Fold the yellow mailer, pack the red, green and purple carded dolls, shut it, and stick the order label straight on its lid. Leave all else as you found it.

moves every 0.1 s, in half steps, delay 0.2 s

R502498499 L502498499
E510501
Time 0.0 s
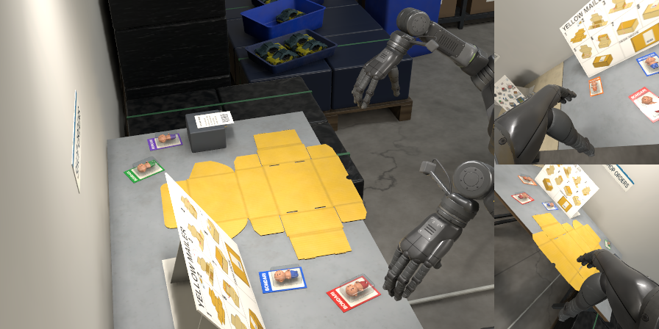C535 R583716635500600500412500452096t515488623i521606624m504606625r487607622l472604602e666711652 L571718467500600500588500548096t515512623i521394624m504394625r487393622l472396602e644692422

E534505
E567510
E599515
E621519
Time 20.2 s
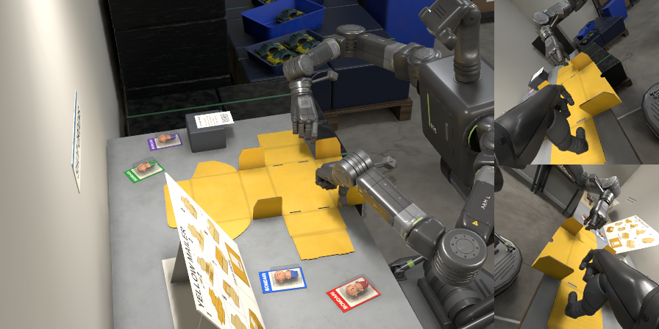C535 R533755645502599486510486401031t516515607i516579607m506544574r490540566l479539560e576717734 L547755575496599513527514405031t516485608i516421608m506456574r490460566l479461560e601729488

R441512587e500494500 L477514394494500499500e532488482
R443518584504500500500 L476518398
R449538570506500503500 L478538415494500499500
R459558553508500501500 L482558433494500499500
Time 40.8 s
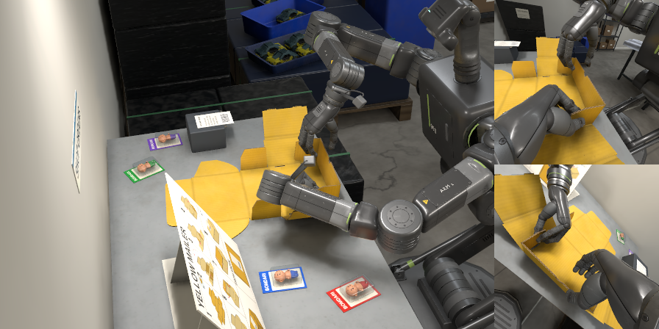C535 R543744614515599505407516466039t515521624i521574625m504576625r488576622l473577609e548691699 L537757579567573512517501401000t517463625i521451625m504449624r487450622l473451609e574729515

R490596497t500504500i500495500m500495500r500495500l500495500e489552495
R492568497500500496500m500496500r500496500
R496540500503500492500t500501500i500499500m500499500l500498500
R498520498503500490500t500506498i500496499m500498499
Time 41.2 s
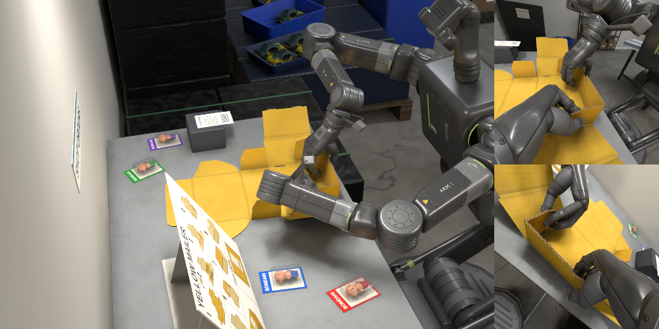C535 R543763614517598507408518467030t515524624i521568625m504570625r488570622l473571609e546700697 L537757579567573512517501401000t516463625i521451625m504449624r487450622l473451609e574729515

R500520500506500487500t500507499m500499500r500495500l500494500
R500520500506500483500l500495500
R500520502508500483500 L504506500
R502520502508500487500
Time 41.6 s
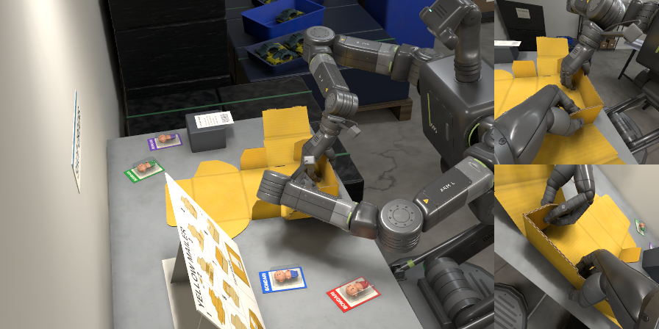C535 R542765613523597508409524467023t515527623i521564624m504567624r488566622l472567609e545703697 L536757579566574512517501402000t514463624i521451625m504449624r487450622l473451609e574729515

hold
R506520503
hold
Lt502481493r501505497
L508502501t501490497i500502500m500501500r501503499
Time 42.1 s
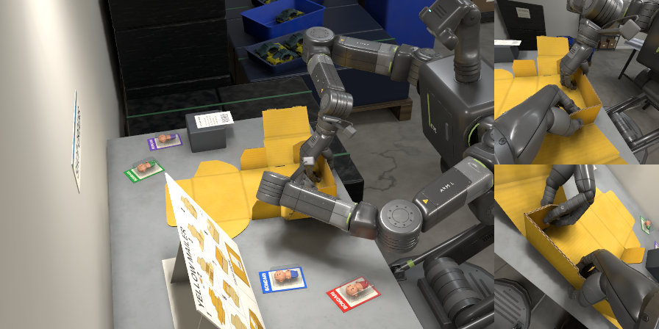C535 R541765613527596509410528467021t515528624i521563624m504565624r488563622l472565609e545703696 L536758579566574512517500402000t512463624i521451625m504449624r487449622l473451609e574729515

Lt499500500i500499500m500501500r500501500
Lt500501500i500499500m500499500r500499500l500499500
L506502501t500502500i500499501m500498500r500498500l500498500
Lt501502500i500498501m500497500r500497500l500497500
Lt501502500i500498500m500497500r500497500l500496500
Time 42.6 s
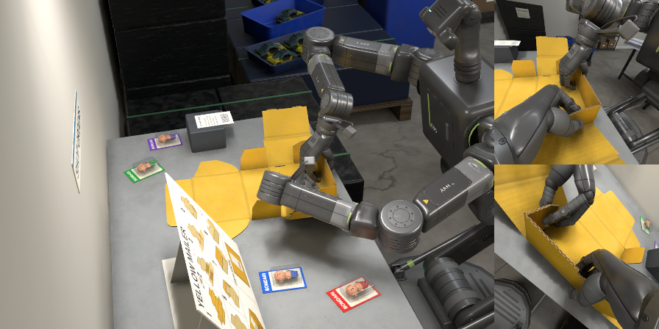C535 R541765613527596509410528467021t515528624i521563624m504565624r488563622l472565609e545703696 L537758579566574512517501401002t511465625i521449626m504448624r487449622l473451609e574729515

Lt501503500i500498500m500497500r500497500
Lt501500500i500493500r500494499l500494500
Lt501498500i500493500m500498501l500494500
Lt501498500i500492500l500494500
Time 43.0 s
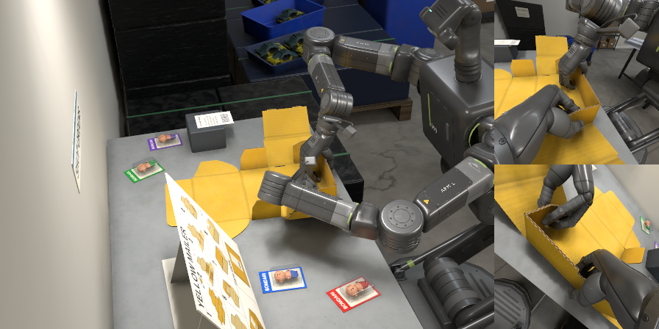C535 R541765613527596509410528467021t515528624i521563624m504566624r488563622l472565609e545703696 L537758579566574512517500401006t512467624i521449626m504445624r487445622l473447609e575730515

Lt502498500i500497500m500498501r500499500l499496500
Li500499500
L500496500499500506500t501502500i500498499m500496500r500498500l499496500
L502494500498500514500
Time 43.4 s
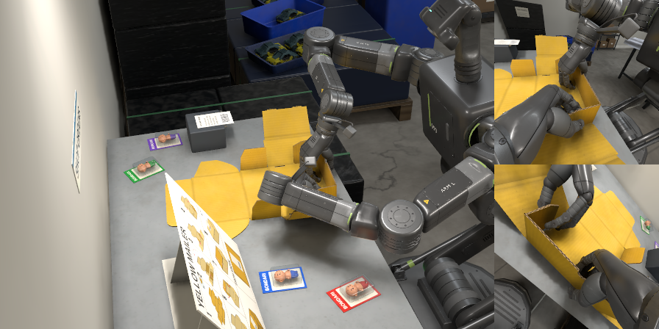C535 R541765613527596509410528467021t515528624i521563624m504566624r488563622l472565609e545703696 L537758579566574511517500401009t514465625i521441626m504443625r487440621l473440609e575730515

L502490498497500522500t501504500i500496500m500495500r500496500l500496500
L498490498497500528500t501504500i500496500m500496500r500496500l500496500
L486490498494502532500t501504500i500496500m500496500r500496500l500496500
L472492495494502534500t500503500
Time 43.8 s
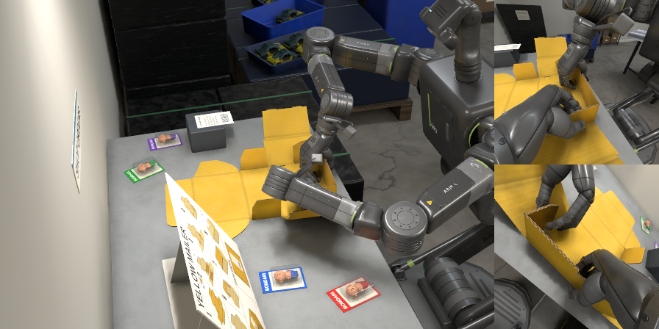C535 R541765613527596509410528467021t515528624i521563624m504566624r488563622l472565609e545703696 L537757579558581510517500401015t515468625i521438625m504438625r487438621l472436609e576729512

L460494495494502534500t500503500i500498500m500497500r500498500l500498500
L457496493496502536500
L454496494496502536500t500502500i500498500m500498500r500498500l500498500e499482496
L451494492496500536500
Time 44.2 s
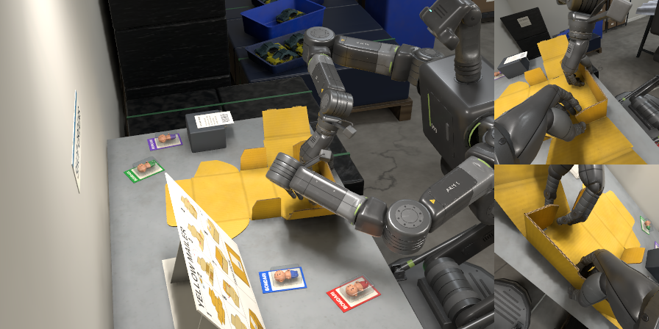C535 R541765613527596509410528467021t515528624i521563624m504566624r488563622l472565609e545703696 L530757578537593506516500401023t515472624i521434625m504434625r487434621l473432609e577726510

L437496490494500534500i500499500l500499500
L419498486494500532500
L407498485496502530500t500499500i500501500m500501500r500501500l500501500
L403500482497502528500
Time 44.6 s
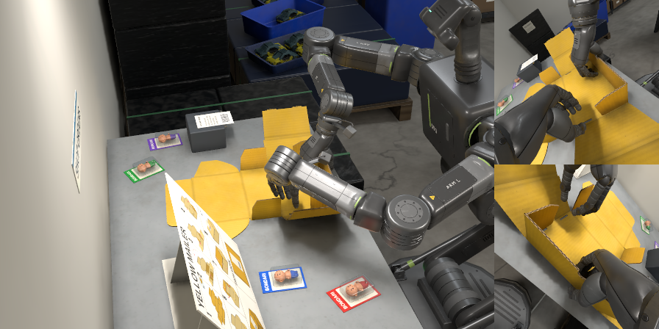C535 R541765613527596509410528467021t515528624i521563624m504566624r488563622l472565609e545703696 L517756576514599502515500401026t515473624i521433625m504433625r487432621l473430609e576723510

L425500487498500520500i500501500r500504500l500504500
L461502493t500494499i500503500m500501500l500503500
L488502497500500504500t500498500i500502500m500502500r500502500
Lt500495499i500502500m500501500
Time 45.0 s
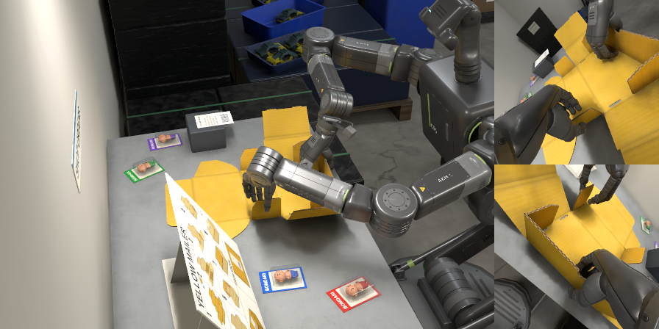C535 R541765613527596509410528467021t515528624i521563624m504566624r488563622l472565609e545703696 L499756573498600500514501401024t515472624i521434625m504434625r487435621l473433609e570721518

Lt501489497i500506498m500503499
Lt500499500i500501500m500501500
Lt500496499i500503499m500502500r500503500l500503500
Lt501492498i500505499m500503500
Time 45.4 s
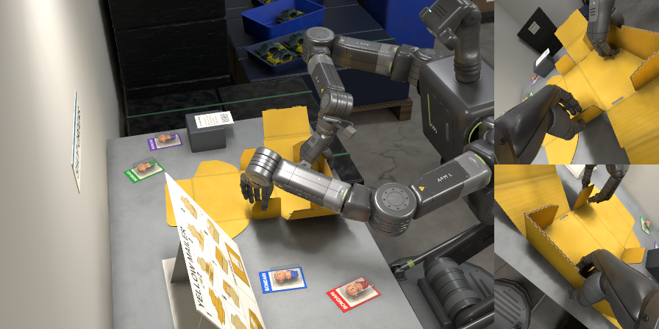C535 R541765613527596509410528467021t515528624i521563624m504566624r488563622l472565609e545703696 L499757573497600500514500401012t515464623i521439624m504436625r487436621l473434609e570721519

Lt502485495i500509498m500505499
Lt501486495i500507498m500504498
Li500506498m500504498r500505500l500505500
Li499507498
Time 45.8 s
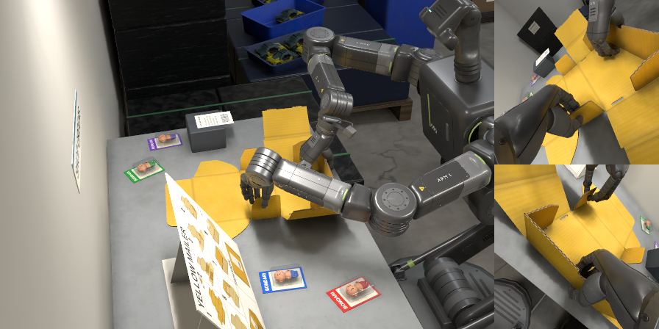C535 R541765613527596509410528467021t515528624i521563624m504566624r488563622l472565609e545703696 L499757573497600500514500401001t516457621i521443624m504440624r487439621l473437609e570721519

L502498500m500502500
Lt501492497i499508497r501503499l500502500
Lt501491497m500502500
Lt501490496l500502500
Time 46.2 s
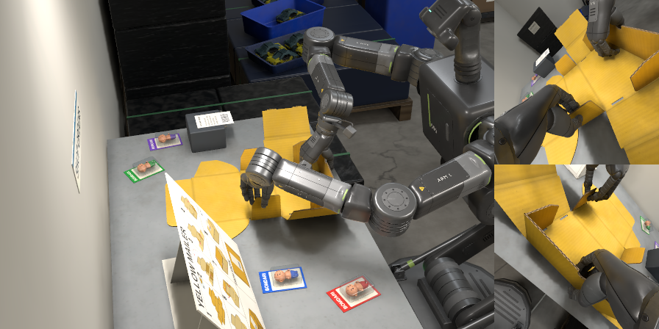C535 R541765613527596509410528467021t515528624i521563624m504566624r488563622l472565609e545703696 L499757573497600500514501401000t516457621i520443624m504442623r487442622l473441609e570721519

L506496501497500508500m500502500e510494483
L514490502495500524500i500508498
L524486503496500536500t502489496
L528486501495500540500m500503499
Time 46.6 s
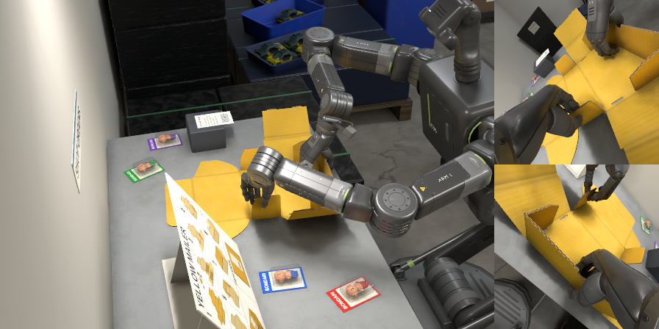C535 R541765613527596509410528467021t515528624i521563624m504566624r488563622l472565609e545703696 L499756573493600499514500401000t516457621i520444624m504443624r488443622l473443609e571721518

L530488504495500540500t502488496i500509497l500501500
L530490504495500540500m501504499
L532492504495500540500t502487495r500501500l500502500
L534494506495500540500t503486495i499510497
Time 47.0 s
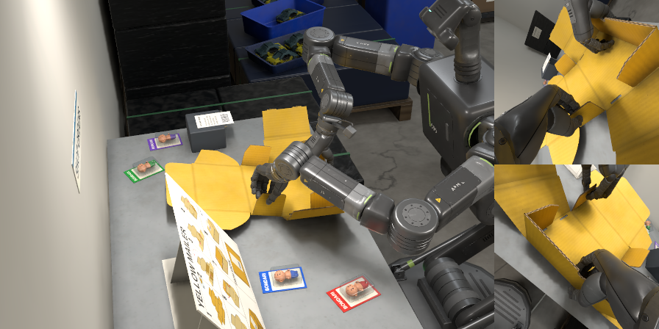C535 R541765613527596509410528467021t515528624i521563624m504566624r488563622l472565609e545703696 L503754573465594495514500401000t515457622i521444625m504443624r488443621l473444609e579722506

L534498506495500540500t503486494i499510496
L534500506493500539500
L532504504493500539500t503485494i499511496m500505498r500502499l500501500
L532506506495502540500
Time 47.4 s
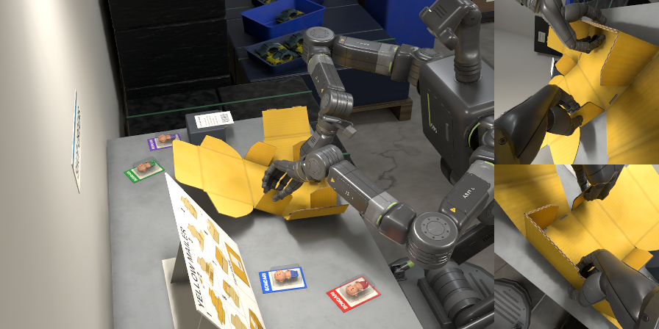C535 R542765613527596509410528467021t515528624i521563624m504566624r488563622l472565609e545703696 L508752574440579491515500401000t515457623i521445625m505443625r488443622l473446609e587725498

L532508506495502540500
L532510504493500539500
L532512504494500530500
L534514504498500516500
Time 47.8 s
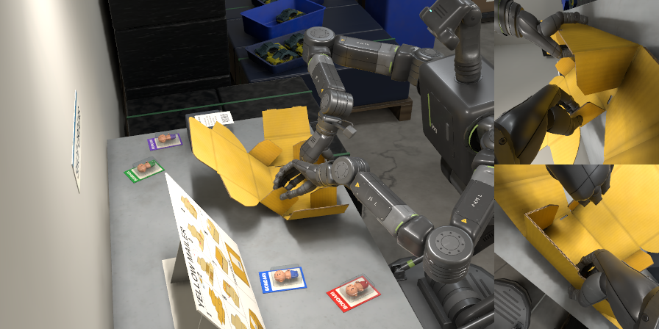C535 R542765613527596509410528467021t515528624i521563624m504566624r488563622l472565609e545703696 L513752575420559489514500401000t515458623i520445625m504444625r487443622l473446609e595731493

L534516504500500502500t504485493m500504498r500500501
L532518504501500490500
L526520505502500486500e502492496
L522518503502498486500t505484494r500504498l500501500
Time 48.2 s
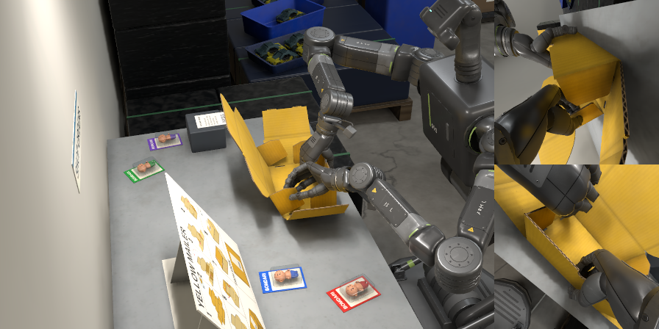C535 R542765613527596509410528467021t515528624i521563624m504566624r488563622l472565609e545703696 L520753576414550488514500401000t515458623i520445625m504444624r487443622l473446609e601737491

L516520502502498486500
L506520501502500486500
L500522498501500488500r501501500
R506520503505500493500 L497526496499498490500
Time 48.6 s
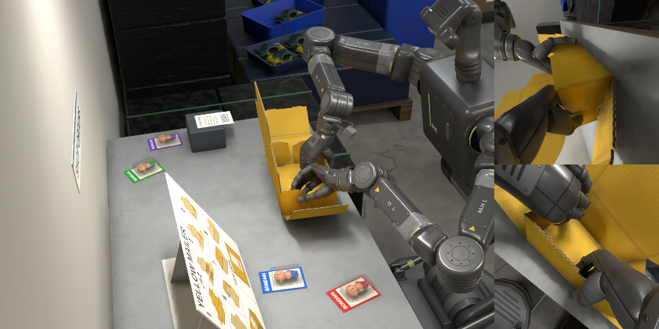C535 R542765613527596509410528467021t515528624i521563624m504566624r488563622l472565609e545703696 L524756577419557489514501401000t515457623i520445625m504444624r487445621l473447609e602736490

L497526496499498492500
Li500512495r500501500
hold
L493518495
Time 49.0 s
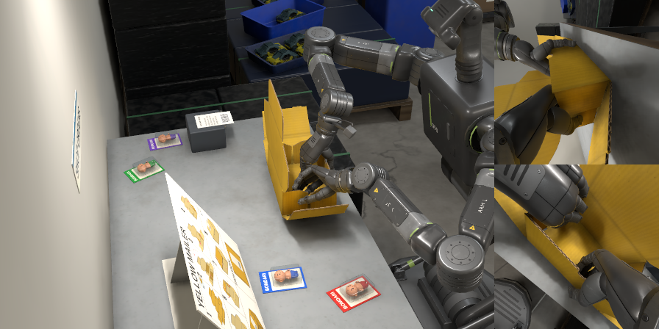C535 R542765613527596509410529467020t515529623i521563624m504566624r488563622l472565609e545703696 L525758577421560490513501401000t515457623i520444625m504444624r488445622l473447609e601735491

hold
R504518502 L493518495498498498500
R503510504 L493516495497498508500
R503498504504500497500t501502500m500502501 L495514495496498518500
R507480507499500510500t501499500i500503501m500503501r500502500l500502500 L495514495496498514500
R511454507493500521500t500496501i500505501m500503501r500505500l500505500 L493512495497498506500
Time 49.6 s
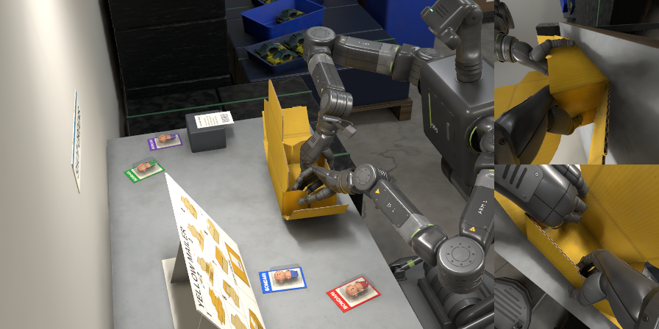C535 R542765614528596510410529467020t515530623i521563624m504566624r488563622l472565609e545703696 L524758577418556489513501401000t515457623i520445625m504444624r488444622l473447609e602736491

R511422505491500523500t500489501i500511501m500507501r500511500l500511500e514452516 Lt501485493i500510496r500503499
R507400505494500517500t500494501i500505501m500502501r500506500l500505500
R501390510494496513500t500492500i500507500m500506500r500508500l500508500
R494394519494488513500t500498500i500501500m500501500r500502500l500501500
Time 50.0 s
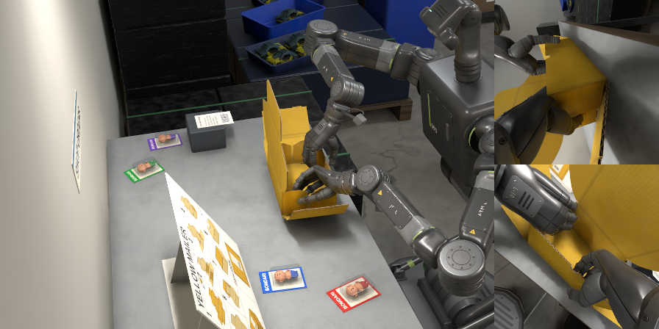C535 R543754615515599505407516466032t515524624i521571625m504572625r488571622l472573609e547698699 L524758577416553489514501401000t516457623i521444625m504444624r487445622l473447609e603738491

R484414532492478513500t500493500i500506500m500506500r500506500l500507500
R477434543490472515500t500498500i500501500m500501500r500501500l500501500
R472452551490468515500t500493500i500506500m500506500r500506500l500506500
R470460551490466515500t500499500i500501500m500501500r500502500l500501500
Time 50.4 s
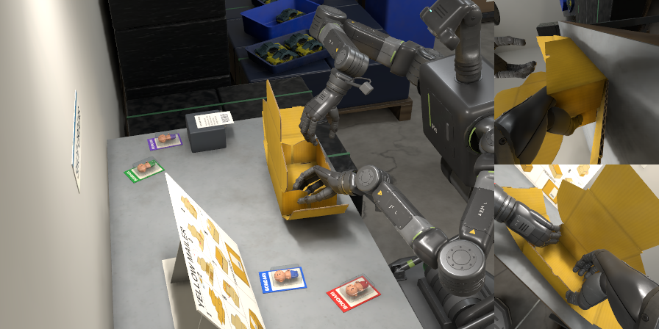C535 R541734619505600501410505456042t515518624i521576626m504576626r488576622l472578610e553690707 L524758577416553489514501401000t515457622i521444625m504444624r487445622l473447609e603738491

R470464551490466515500t500493500i500507500m500507500r500507500l500507500e561526576 L495514493
R470466551490466515500t500499500i500502500m500502500r500501500l500502500e564526570
R473472553488466513500t500495500i500505500m500505500r500505500l500505500 Lt502486494i499511496m500505498
R475480553487466510500t500498500i500501500m500501500r500501500l501501500
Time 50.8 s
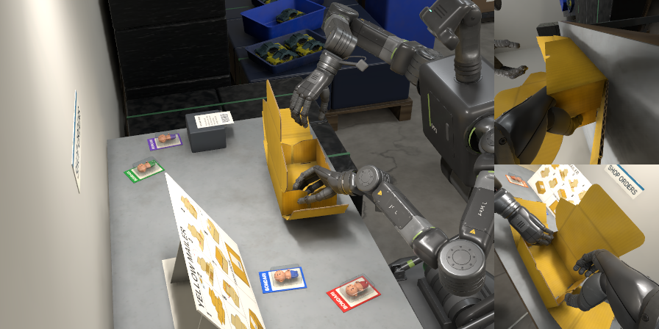C535 R535726629494600494424492436052t515513624i521580626m504580626r488581622l472584610e564695723 L524758577416553489513501401000t515457622i521444625m504444624r487445622l473447609e603738490

R477486556487464508500t500496500i500503500m500503500r500504500l500503500
R479490558487464508500t500498500r500502500
R481494556487466506500t500498500i500502500m500502500r500502500
R481496556487466506500t500498500i500502500m500502500r500501500l500501500
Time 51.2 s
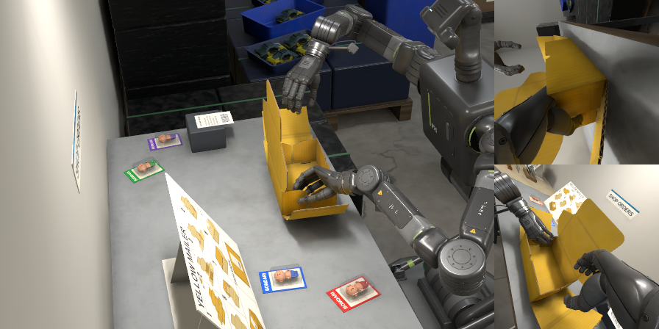C535 R529722641490598483442480421058t515510624i521583626m504583626r487584622l472587610e577701735 L524758577416553489513501401000t515457623i521444625m504445625r487445622l473447609e603738491

R481494556485464506500r500501500
R481496558485464506500r500501500
R481496558485464508500
R481498558485466508500m500501500r500501500l501501500
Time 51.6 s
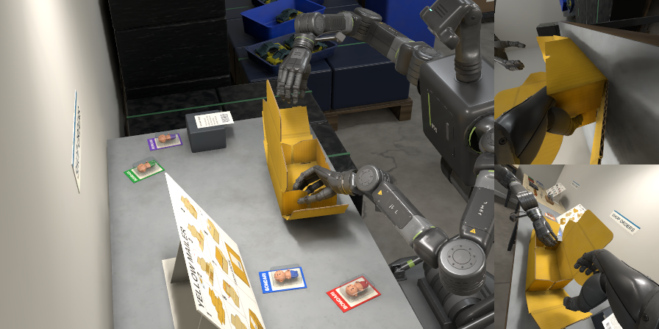C535 R526721652491595470464469412062t515508625i521585626m504585626r487586622l472588610e586706741 L524758577416553489513501401000t515457623i521444625m504445625r487445622l473447609e603738490

R480504566481468508500
R479514572477472507500
R482534582471480507500l499502499
R484548581469490504500
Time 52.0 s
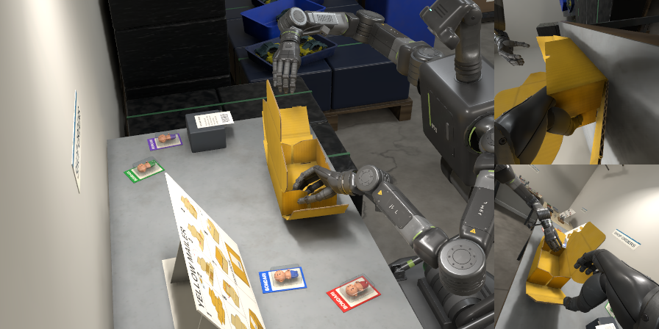C535 R522721665495590456487456411063t515508625i521586626m504586626r487587622l473588610e589709742 L524758577416553489513501401000t515457623i521444625m504445625r487445622l473447609e603738490

R491544557475496503500
R495532522486498502500l499504499
R498524502494500501500
R498522500496500500500
